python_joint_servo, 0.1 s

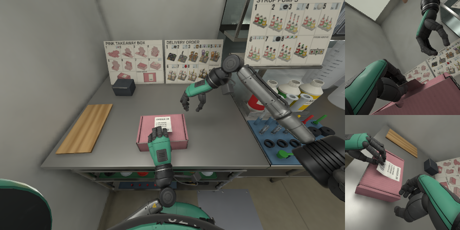R joints 60 27 -46 93 79 -84 -35, 493 -30 155, 1 -2 -100, 9 100 -1, 30, tips 15 25 124, 21 69 125, 4 70 125, -12 70 122, -27 72 109. L joints -12 19 -49 117 -106 -69 97, 393 86 105, 90 24 -37, -34 -15 -93, 0, tips 15 -40 123, 21 -51 124, 4 -54 126, -12 -57 121, -28 -50 110. Torso joints 274. Base. Head 7 42. Camera 123 10 507, 67 9 -74, 12 -99 -1
right.servo_j([1.041, 0.478, -0.798, 1.631, 1.370, -1.471, -0.608])
right.gripper.move(0.030)
right.move_thumb(0.015, 0.025, 0.124)
right.move_index(0.021, 0.069, 0.125)
right.move_middle(0.004, 0.070, 0.125)
right.move_ring(-0.012, 0.070, 0.122)
right.move_little(-0.027, 0.072, 0.109)
left.servo_j([-0.202, 0.331, -0.851, 2.047, -1.858, -1.199, 1.691])
left.gripper.move(0.000)
left.move_thumb(0.015, -0.040, 0.123)
left.move_index(0.021, -0.051, 0.124)
left.move_middle(0.004, -0.054, 0.126)
left.move_ring(-0.012, -0.057, 0.121)
left.move_little(-0.028, -0.050, 0.110)
torso.move(0.274)
base.move(0.000, 0.000, 0.000)
head.move(0.120, 0.733)

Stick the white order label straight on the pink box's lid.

right.servo_j([1.047, 0.392, -0.852, 1.621, 1.306, -1.439, -0.544])
right.gripper.move(0.029)
right.move_thumb(0.015, 0.025, 0.125)
right.move_index(0.021, 0.068, 0.125)
left.servo_j([-0.202, 0.333, -0.850, 2.046, -1.857, -1.199, 1.693])
left.move_thumb(0.016, -0.049, 0.120)
left.move_index(0.020, -0.042, 0.121)
left.move_middle(0.004, -0.052, 0.125)
left.move_little(-0.027, -0.051, 0.110)
